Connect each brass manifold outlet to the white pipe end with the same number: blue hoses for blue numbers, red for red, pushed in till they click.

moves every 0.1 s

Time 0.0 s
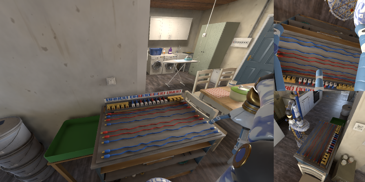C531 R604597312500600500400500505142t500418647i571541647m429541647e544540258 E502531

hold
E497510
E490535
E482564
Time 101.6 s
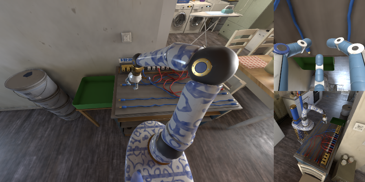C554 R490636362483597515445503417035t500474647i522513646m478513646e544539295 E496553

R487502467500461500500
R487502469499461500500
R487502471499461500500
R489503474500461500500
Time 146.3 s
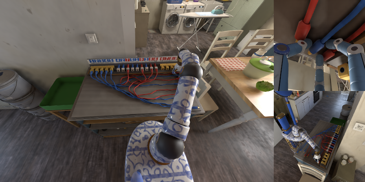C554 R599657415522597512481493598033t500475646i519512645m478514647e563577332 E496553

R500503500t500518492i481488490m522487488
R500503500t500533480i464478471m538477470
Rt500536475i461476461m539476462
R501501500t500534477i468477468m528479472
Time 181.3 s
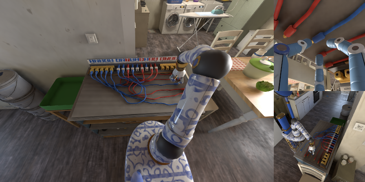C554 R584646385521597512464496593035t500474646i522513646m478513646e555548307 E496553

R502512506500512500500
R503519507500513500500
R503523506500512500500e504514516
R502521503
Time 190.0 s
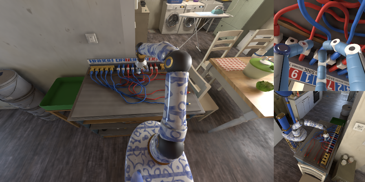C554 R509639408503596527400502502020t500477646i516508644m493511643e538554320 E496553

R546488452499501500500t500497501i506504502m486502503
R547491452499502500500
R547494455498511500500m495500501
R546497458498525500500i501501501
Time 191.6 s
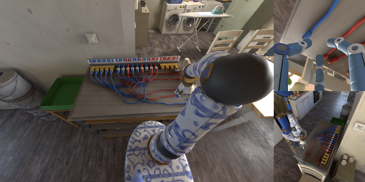C554 R585643339522597501481503598035t500474647i523513647m478513646e543534279 E496553

R519511482
R508505492
hold
R500500500500500500500
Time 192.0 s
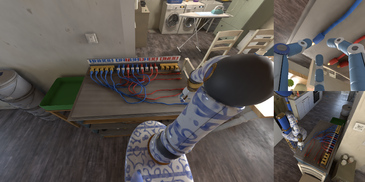C554 R590646334523597501481503598035t500474647i523513647m478513646e544534278 E496553

hold
R500500500
R501504502500501500500
R505512504500502500500
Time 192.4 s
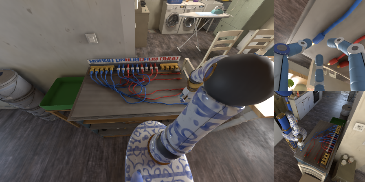C554 R590646335522597501481503598035t500474647i523513647m478513646e545534279 E496553

R506520505500503500500
R505523504e517507516
R502521503500501500500
R501516501
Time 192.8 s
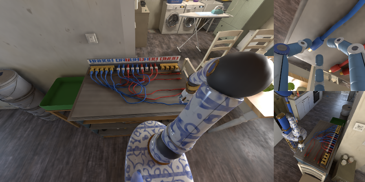C554 R592655336522598500484503599035t500474647i523513647m478513646e551536285 E496553

R500510500
hold
hold
Ri503501502
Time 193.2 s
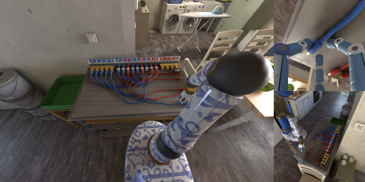C554 R592657337522598501484503599034t500474647i521512645m478513646e552537286 E496553

hold
Rt500505500i499499502m503498501
R501504500
R502505500t500505500i498499501m504498500
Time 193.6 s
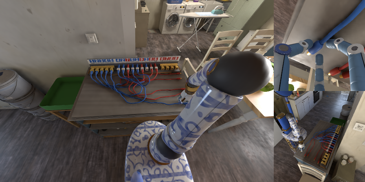C554 R591657337522598501484503599030t500478647i520512645m479512647e552537286 E496553

R502505499t500505500i498499501m505497500
R503505498t500503500m505497500
R503506499t500499500m505497500
R503506499m500500499
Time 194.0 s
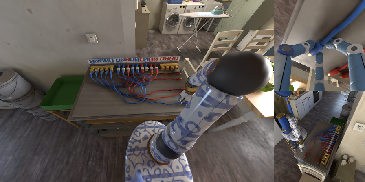C554 R591657337521598501484503599025t500480647i519511645m484510647e552537286 E496553

hold
hold
R504506498i502501502
Rt500518492i483490492m521488488
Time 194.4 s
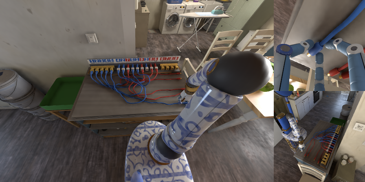C554 R591657337521598501484502599026t500479647i519511644m483510646e552537287 E496553

Rt500533479i466480474m538478468
Rt500541467i458475456m544474449
Rt500540468i463476459m535473456
Ri464476461m530473460
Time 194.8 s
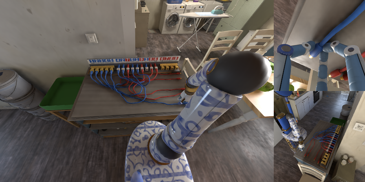C554 R592658336522598500484503599011t500483645i511509641m501510639e552537287 E496553

R502498501m528473461
R501486501
R498470502t500539469i464477462m528473462
R488456507501499500500t500535475i468479470m524475470
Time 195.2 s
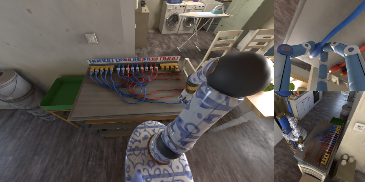C554 R591652337522597500484503599011t500483645i511508641m501510639e549536283 E496553

R479455514500494500500t500532478i470481474m522477474
R470469519500481500500t500536474i467479468m525475468
R463484524500469500500t500539469i464477461m528473461
R455492530500464500500i463477461
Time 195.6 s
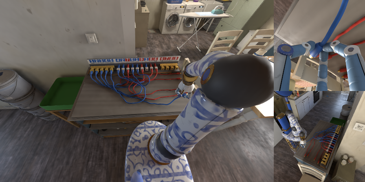C554 R580639344522597506461503592012t500483645i511508641m501510639e542533277 E496553

R449494534501463500500
R446495536501464500500
R445495536501464501500
R445494536500464501500
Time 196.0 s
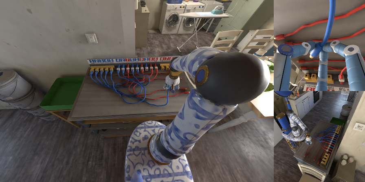C554 R558637359516597517420503560011t500483645i511508641m502510639e540533279 E496553

R447495536501464501500
R449496536501464501500
R453498536501464501500
R460501536501468501500
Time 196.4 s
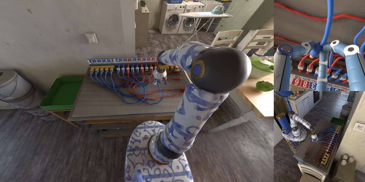C554 R537635374505597522401502512012t500483645i512508641m502510639e542536288 E496553

R467507538501475501500
R475516546501486501500
R481525553e509531554
R489530555
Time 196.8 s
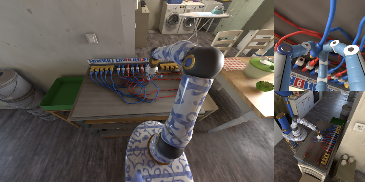C554 R525641392499597523401501488011t500483645i512508641m502510639e545545307 E496553

R495530552
R499523542501501500500
R500515529
R501507515
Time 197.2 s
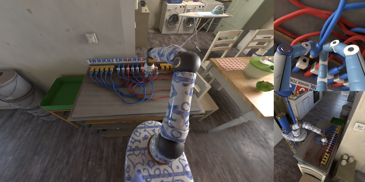C554 R523650410498597522401501488012t500483645i512508641m502510639e545558323 E496553

Rt500537472i465478466m525474466
Rt500533477i469481473m521477473
Rt500530481i472483478m518478479
R500501502500502500500
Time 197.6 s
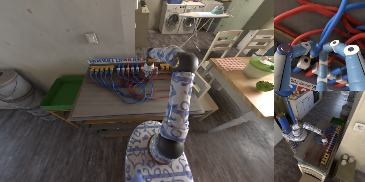C554 R523651411499597523401501489012t500483645i512508641m502510639e545559324 E496553

R499500506500506500500
R498500510500510500500
R498499513501509500500
R499500513501506500500
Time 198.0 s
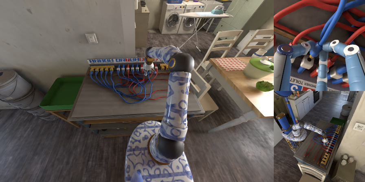C554 R523651415501597523400501499012t500482645i512508642m502510639e543561326 E496553

R499500513500503500500
R500500512500502500500
R499500510500503500500
R499500510501504500500t500534477i468481473m521477474
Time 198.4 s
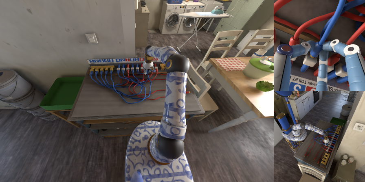C554 R523651419502597523400501503012t500482645i513507642m503509639e541565330 E496553

R498500511501505500500t500538472i464480466m524475467
R497500511501506500500t500541468i461478460m527474462
R496499512501506500500t500541467i460479459m526474461
R497500513501505500500m525474462
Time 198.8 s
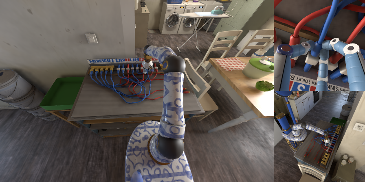C554 R522650422504597523401501512013t500482646i515505642m506508638e539568332 E496553

R497501510t500542467i459480459m524475463
hold
hold
R499500504501499500500t500541468i459481461m523477465
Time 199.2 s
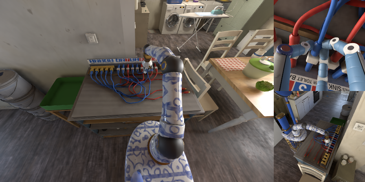C554 R522650423505597522401502515014t500481646i515504642m507508638e538569333 E496553

R500500500500500500500t500531481i469486478m514483481
R500500499t500510496i489498498m493495501
Rt500497500i503506504m478504508
Rt500497501i505507505m477505509
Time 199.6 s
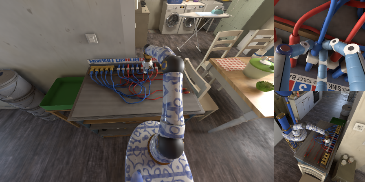C554 R522650422505597522401502515017t500479646i516507644m498510641e538568332 E496553

Rt500498500i505507504m478505507
Rt500499500i505506503m482502505
R501500500i504506502m484499503
Rm486496502
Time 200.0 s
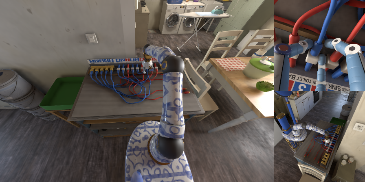C554 R522650422505597522401502514032t500477647i519510647m480518647e538568332 E496553

R502497499t500499500i505506501m489493501
R503486495i505506501m493493500
R508475487m495491500
R518467473m498489499
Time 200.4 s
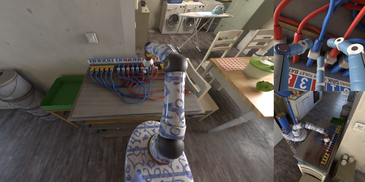C554 R524644418505597522401502514040t500476647i523515648m471515648e539564329 E496553

R528467461t500498500i504504500m499488498
R531472454i500499499m505499498
R533479453499503500500i499497499m506503499
R534485454499511500500
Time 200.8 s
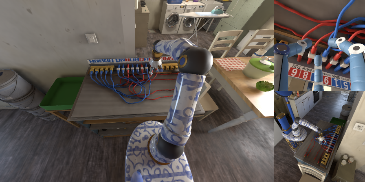C554 R537633400506597523402501518038t500474647i524514647m476512647e545548312 E496553

R535489456499520500500
R537493456499529500500i499499500
R540495455499535500500
R541496454499537500500
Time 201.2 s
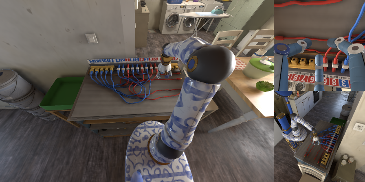C554 R552631382514597519417501556036t500474647i523513647m477513646e544539296 E496553

R541497454498536500500
R541497455498536500500
R538497459498533499500
R529498467499526499500
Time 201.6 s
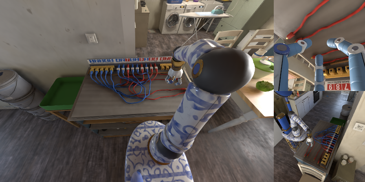C554 R568629364521597509453502588036t500474647i523513647m477513646e542535286 E496553

R520499477499518500500
R510499488499510500500
hold
hold
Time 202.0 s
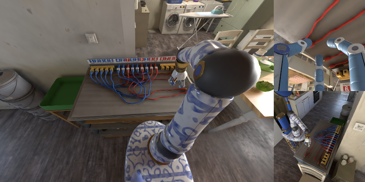C554 R572629359522597505464503593036t500474647i523513647m477513646e541534283 E496553

hold
B500495500
B499485500
B498472500
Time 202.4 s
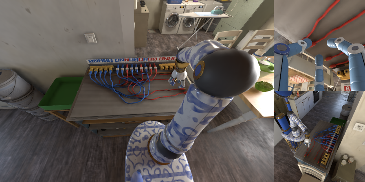C554 R572629359522597505464503593036t500474647i523513647m477513646e540534284 E496553

B498462500
B498456500
R501500501 B498456500
B498462500
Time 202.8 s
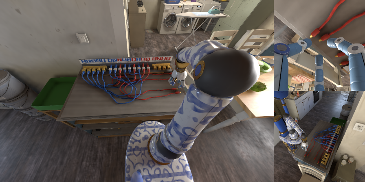C554 R572629359522597505464503593036t500474647i523513647m477513646e539535284 E496553

B499472500
B499485500
hold
hold
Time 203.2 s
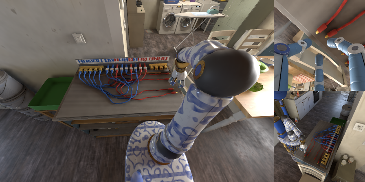C554 R572629359522597505464503593036t500474647i523513647m477513646e542535284 E496553

hold
hold
hold
hold
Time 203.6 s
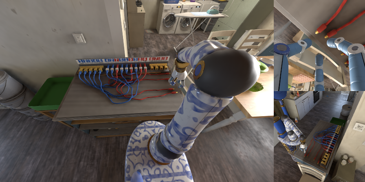C554 R572629359522597505464503593036t500474647i523513647m477513646e542535284 E496553

R500509501500503500500
R500519503500506500500
R499529504500509500500
R499534504500510500500
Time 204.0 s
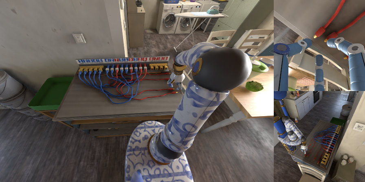C554 R572636360522597503471503596036t500474647i523513647m477513646e543536288 E496553

R500530503500509500500
R500522503500506500500
R500511502501503500500
hold
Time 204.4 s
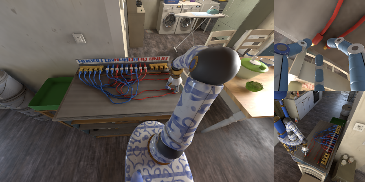C554 R572646362522597502480503598036t500474647i523513647m477513646e545539295 E496553

hold
hold
R504508501500497500500
R507516503500494500500
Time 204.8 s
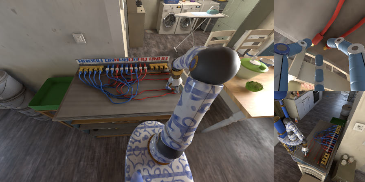C554 R573648362522597502478503597036t500474647i523513647m477513646e545539295 E496553

R507522503499494500500
R504523502500496500500
R502519501
R501513500
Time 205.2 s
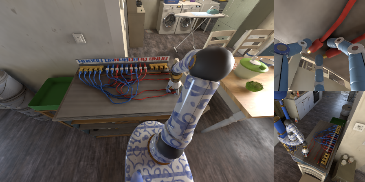C554 R574656363522597503473503596036t500474647i522513646m477513646e547542300 E496553

R500506500500500500500
hold
hold
Ri502501502
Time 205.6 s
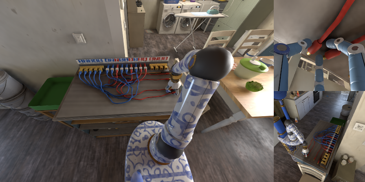C554 R574657363522598503473503596035t500474647i521512645m477513646e548542301 E496553

Ri503501502
Rt500502500i501500502m502499500
R502504500t500505500i498499501m504498500
Rt500505500m504498500
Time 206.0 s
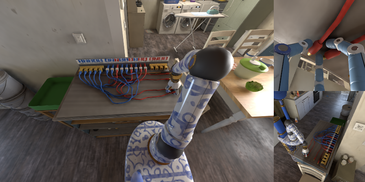C554 R574657363521598504473503596031t500477647i520512645m479511647e548542301 E496553

R502505499t500505500i498499501m504498500
Rt500505500i498499501m504498500
R503505499t500499500m504498500
R503506499m501500500
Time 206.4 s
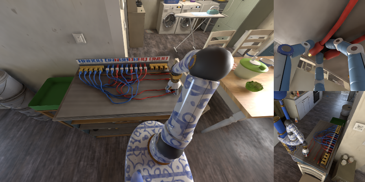C554 R574657363521598504472502596026t500479647i519511645m483510647e548542301 E496553

Rm499500500
R503506499i501501502
Rt500517493i484491493m520488489
Rt500533480i467480475m538478468
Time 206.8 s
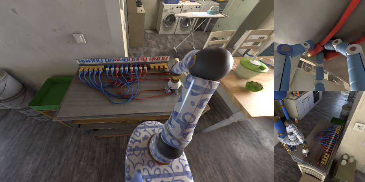C554 R574658363521598503473503596017t500482646i514509643m489509645e548542301 E496553

Rt500541467i458475455m545474448
R502503500t500540468i462476458m537473454
Ri465476461m530473460
Rt500539469
R501500501
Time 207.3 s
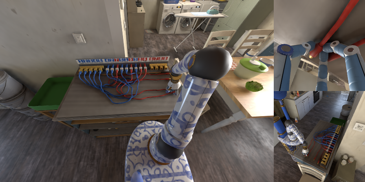C554 R574658363522597503473503596011t500483644i510509641m501510639e548542302 E496553

R501490501
R500475501
R493460504500498500500t500536474i467478468m526474467
R485454508500495500500t500532479i471481475m522477475
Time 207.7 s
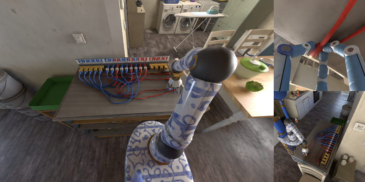C554 R573649363522597503472503596011t500483645i511509641m501510640e546540297 E496553

R481464511500484500500t500533477i470480472m523476472
R479478511501471500500t500536473i466478466m526474466
R476488513501464500500t500539469i463477460m529473460
R471492515501463500500
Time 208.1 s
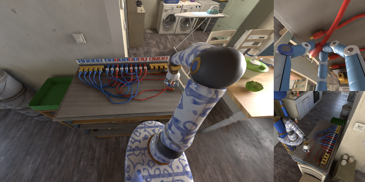C554 R565638369520597512441502580011t500483645i511509641m501510640e543537291 E496553

R468494518500463501500
R468494519500463501500
R471495519501462501500
R473498519501462501500
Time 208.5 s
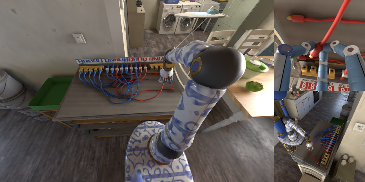C554 R551636376510597520408501538011t500483645i511508641m501510640e544537291 E496553

R475500521501464501500
R477503525500468501500
R479512536500479501500
R482521547
